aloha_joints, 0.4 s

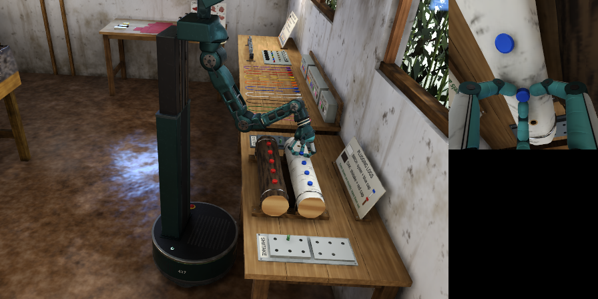R joints 6 25 101 -18 -90 -157, 546 -80 128, 0 0 -100, -82 57 0, 25, tips 0 -21 135, 18 10 136, -18 10 135. Torso joints 692. Base. Camera 475 -1667 1063, -16 84 -51, 98 22 5
[0.097, 0.442, 1.758, -0.318, -1.568, -2.737, 0.17, 0.000, -0.021, 0.135, 0.018, 0.010, 0.136, -0.018, 0.010, 0.135, 0.692, 0.000, 0.000, 0.000]

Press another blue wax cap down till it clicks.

[0.107, 0.464, 1.785, -0.313, -1.613, -2.759, 0.18, 0.000, -0.021, 0.135, 0.019, 0.010, 0.136, -0.019, 0.011, 0.136, 0.692, 0.000, 0.000, -0.001]
